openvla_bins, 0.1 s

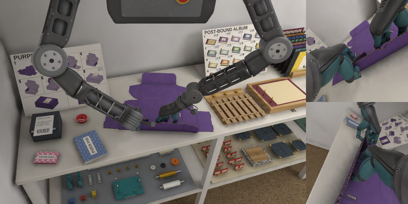R 64 113 1213, -3 75 66, -100 -4 -1, 31, tips 16 19 124, 15 88 125, 6 44 74, -10 40 66. L -70 107 1187, -1 63 77, -1 77 -63, 4, tips 17 -34 104, 18 -60 106, 6 -45 62, -10 -41 59. Base. Camera 908, 3 -75 -66

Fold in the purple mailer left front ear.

128 130 130 128 128 128 127 128 126 128 128 128 128 128 128 128 128 128 128 127 128 128 130 127 127 80 127 137 131 127 117 131 128 128 130 128 128 130 128 128 128
